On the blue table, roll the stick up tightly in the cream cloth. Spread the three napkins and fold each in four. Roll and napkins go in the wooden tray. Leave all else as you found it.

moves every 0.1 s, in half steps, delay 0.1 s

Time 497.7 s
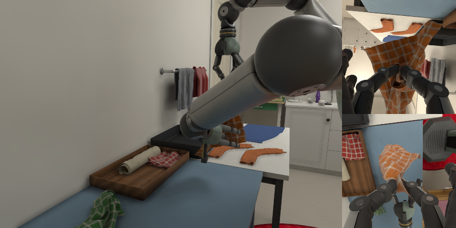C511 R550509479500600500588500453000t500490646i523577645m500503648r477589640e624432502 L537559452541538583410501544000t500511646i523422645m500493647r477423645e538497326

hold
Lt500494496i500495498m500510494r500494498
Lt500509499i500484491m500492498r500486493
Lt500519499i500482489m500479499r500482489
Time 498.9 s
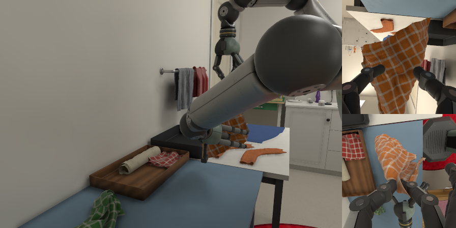C511 R550509479500600500588500453000t500490646i523577645m500503648r477589640e624432502 L537559452541538583410500544044t500532645i523398629m500470646r477397629e538497326

L498502490
L494502483
L491504477
L488506470
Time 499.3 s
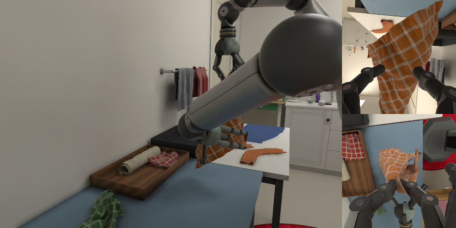C511 R550509479500600500588500453000t500490646i523577645m500503648r477589640e624432502 L535559448541538583410501544044t500532645i523398629m500470646r477397629e540497324

L484508464
L483508459
L481508457e515512476
L484506463e512506479
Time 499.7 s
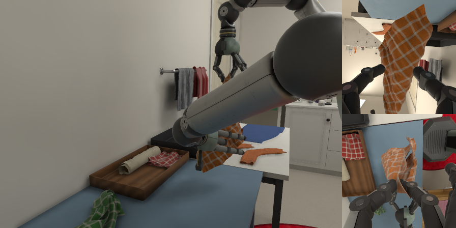C511 R550509479500600500588500453000t500490646i523577645m500503648r477589640e624432502 L531561439541538583410500544044t500532645i523398629m500470646r477397629e543499318

L490506471
L495504487
hold
L502500502
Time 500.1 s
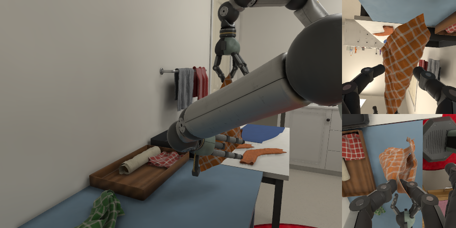C511 R550509479500600500588500453000t500490646i523577645m500503648r477589640e624432503 L529562435541538583410500544044t500532645i523398629m500470646r477397629e544499317

hold
hold
hold
hold
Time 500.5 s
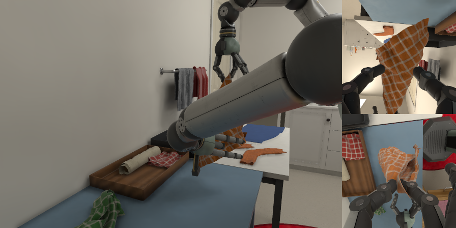C511 R550509479500600500588500453000t500490646i523577645m500503648r477589640e624432503 L529561435541538583410500544044t500532645i523398629m500470646r477397629e544499317

L504500501
hold
hold
hold
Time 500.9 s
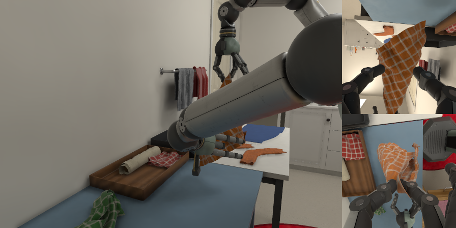C511 R550509479500600500588500453000t500490646i523577645m500503648r477589640e624432503 L529561435541538583410500544044t500532645i523398629m500470646r477397629e544499317

hold
hold
hold
hold
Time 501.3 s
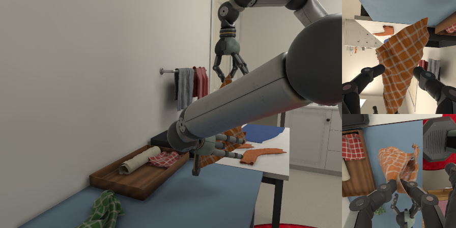C511 R550509479500600500588500453000t500490646i523577645m500503648r477589640e624432503 L529561435541538583410500544044t500532645i523398629m500470646r477397629e544499317

hold
hold
hold
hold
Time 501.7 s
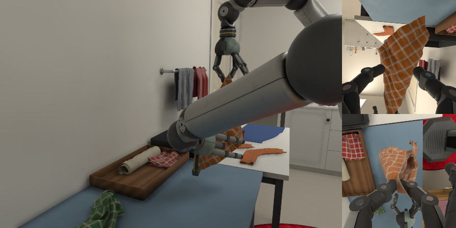C511 R550509479500600500588500453000t500490646i523577645m500503648r477589640e624432503 L529561435541538583410500544044t500532645i523398629m500470646r477397629e544499317

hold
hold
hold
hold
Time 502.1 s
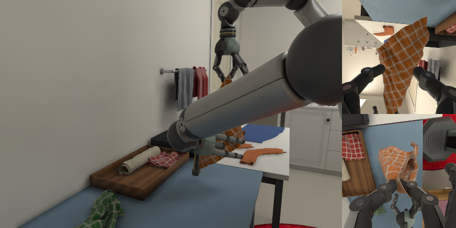C511 R550509479500600500588500453000t500490646i523577645m500503648r477589640e624432503 L529561435541538583410500544044t500532645i523398629m500470646r477397629e544499317

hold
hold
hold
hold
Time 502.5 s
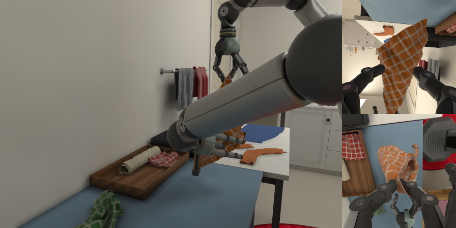C511 R550509479500600500588500453000t500490646i523577645m500503648r477589640e624432503 L529561435541538583410500544044t500532645i523398629m500470646r477397629e544499317

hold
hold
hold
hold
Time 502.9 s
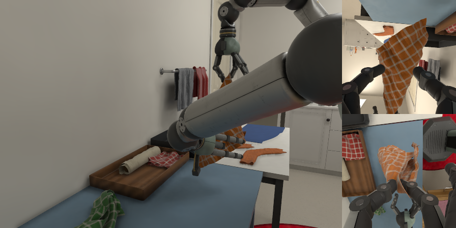C511 R550509479500600500588500453000t500490646i523577645m500503648r477589640e624432503 L529561435541538583410500544044t500532645i523398629m500470646r477397629e544499317

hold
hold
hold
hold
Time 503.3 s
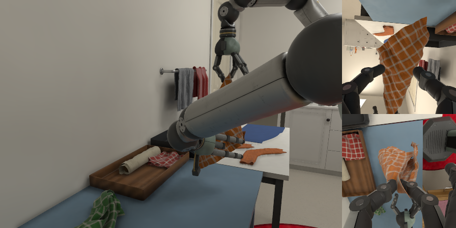C511 R550509479500600500588500453000t500490646i523577645m500503648r477589640e624432503 L529561435541538583410500544044t500532645i523398629m500470646r477397629e544499317

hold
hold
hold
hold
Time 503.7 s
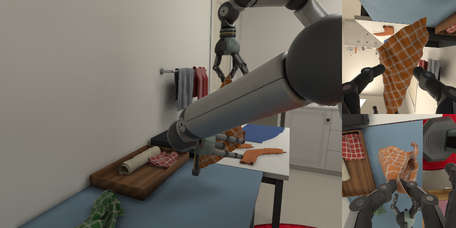C511 R550509479500600500588500453000t500490646i523577645m500503648r477589640e624432503 L529561435541538583410500544044t500532645i523398629m500470646r477397629e544499317

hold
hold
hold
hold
R502502502500508500500 L504502499502498500500
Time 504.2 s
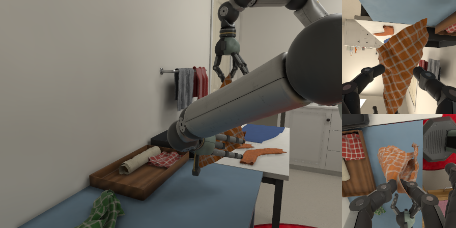C511 R550509479500600500588500453000t500490646i523577645m500503648r477589640e624432503 L529561435541538583410500544044t500532645i523398629m500470646r477397629e544499317

R502502502500518500500 L506502499502494500500
R500502502500526502500 L506504501502492500500
R501500504500534502500 L506504501502490502500
R499500504500536500500e499500486 L508504498502490502500
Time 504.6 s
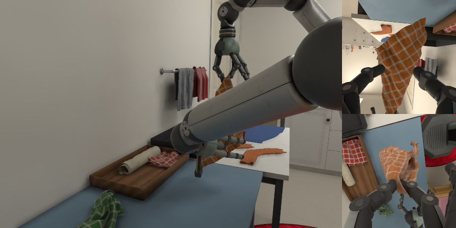C511 R550509479500600501578500437000t500490646i523577645m500503648r477589640e623433504 L529562435536536586408500539044t500532645i523398629m500470646r477397629e546500314

R498502502500536500500 L508504498502490500500
R500502502500536502500 L508504498502490500500
R500502502500538502500e495500495 L508504500502488500500
R499502504500536500500e499494484 L508506500504488499500
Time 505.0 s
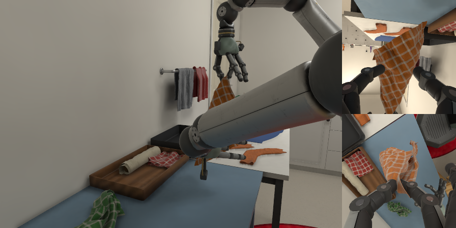C511 R549509480500600501557500418000t500490646i523577645m500503648r477589640e622433503 L531563435529535589405500532044t500532645i523398629m500470646r477397629e549502310

R499500504500536500500 L506506499504490501500
R500500502500536500500 L508506498502490500500
R499502504500536500500e493504497 L508504500502490500500
R499502504500536502500 L508504500502490500500
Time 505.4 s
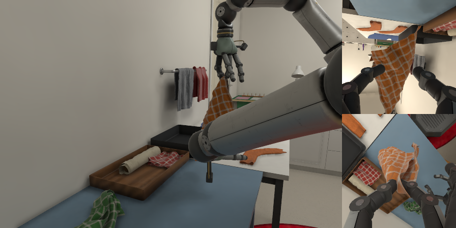C511 R548509480501600501532500405000t500490646i523577645m500503648r477589640e621433502 L531564434522533592403499524044t500532645i523398629m500470646r477397629e552504308

R500502502500536502500e500496490 L508504500502490502500
R500502502500538500500 L508504498502488502500
R500502502500536500500 L508506498502488500500
R498502502500536500500e495502495 L508506498504490499500
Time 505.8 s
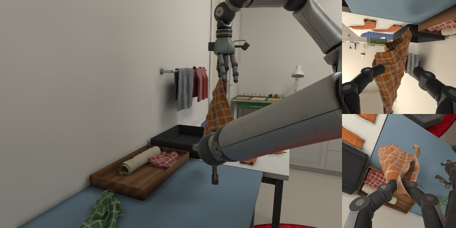C511 R547509480500600501504501400000t500490646i523577645m500503648r477589640e621434501 L532564434514531594401499515044t500532645i523398629m500470646r477397629e554505305

R499502504500536502500e501494487 L508506500504490499500
R501502504500536502500 L508504500502490500500
R501500504500536500500 L508504500502490502500
R498500502500536500500 L506504501502488502500
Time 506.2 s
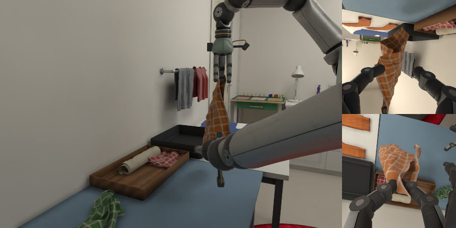C511 R546509481500600501476501403000t500490645i523577645m500503648r477589640e620434501 L533565434507529596400499508044t500532645i523398629m500470646r477397629e556506303

R498502502500538500500e496500493 L508504498502488500500
R498502502500536502500e502494489 L508506498502490500500
R501500504500536502500 L508506500504490499500
R501502504500536500500 L508504500504490499500
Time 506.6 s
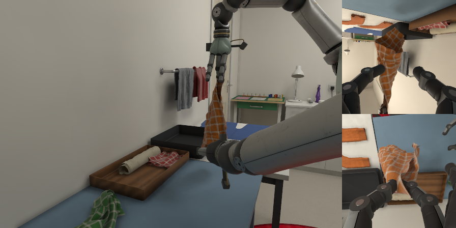C511 R545509481500600501450501413000t500490645i523577645m500503648r477589640e620434500 L534566434499527596400499499044t500532645i523398629m500470646r477397629e558507302

R499502504500536500500e496500491 L508506500502490500500
R498502502500538502500e501494487 L508506500502490502500
R500500502500536502500 L508504498502488502500
R500502502500536500500 L508504498502488500500
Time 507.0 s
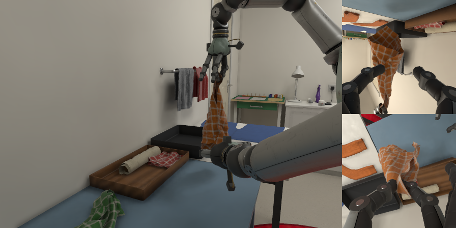C511 R544509482500600501428501431000t500490645i523577645m500503648r477589640e619434500 L535567434491525596400499491044t500532645i523398629m500470646r477397629e559508301

R501502504500536500500e494502493 L508504500502490500500
R499502504500538502500e499496488 L507506503504490501500
R498500502500538502500 L509506502504490501500
R500502502500536500500 L510506500502490500500
